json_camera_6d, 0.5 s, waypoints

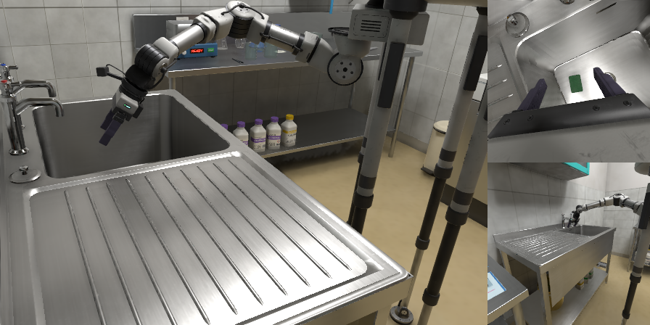R -360 -78 1066, -59 78 22, -27 -44 86, 90. Camera 1368, 4 -90 -44
{"arm": {"position": [-0.360, -0.078, 1.066], "rotation": [-0.764, -0.444, -0.469, -0.267, -0.444, 0.855], "gripper": 0.090}}

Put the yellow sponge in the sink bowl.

{"done": true}
